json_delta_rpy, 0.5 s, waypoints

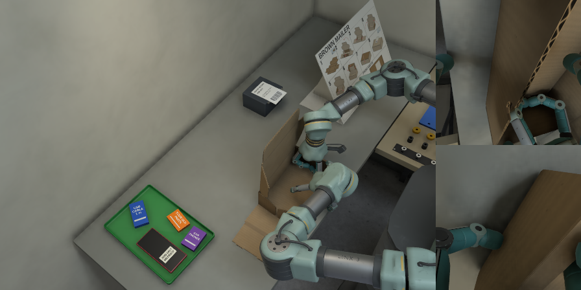R 512 -111 7, 0 0 -100, 4 100 0, 7, tips 0 -14 130, 5 7 127, -9 8 125. L 445 -19 47, 35 -31 -88, 77 64 8, 142, tips 0 75 147, 64 -37 146, -81 -47 139. Base. Camera 189 717 1208, 42 -47 -77, -80 -59 -8

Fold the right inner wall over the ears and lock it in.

{"right": {"position": {"x": 5.2, "y": 1.8, "z": -10.6}, "rotation": {"roll": 0.3, "pitch": 0.1, "yaw": 0.2}, "grip": 0.00, "thumb": {"thumb_x": 0.0, "thumb_y": 13.8, "thumb_z": -7.7}, "index": {"index_x": -7.7, "index_y": -8.3, "index_z": -7.2}, "middle": {"middle_x": 4.8, "middle_y": -6.2, "middle_z": -4.1}}, "left": {"position": {"x": -3.4, "y": 6.2, "z": -23.3}, "rotation": {"roll": 7.4, "pitch": 2.0, "yaw": 0.2}, "grip": 0.92, "thumb": {"thumb_x": 0.0, "thumb_y": -0.1, "thumb_z": 0.0}, "index": {"index_x": 0.2, "index_y": -0.1, "index_z": 0.0}, "middle": {"middle_x": 61.8, "middle_y": 19.8, "middle_z": 7.8}}}
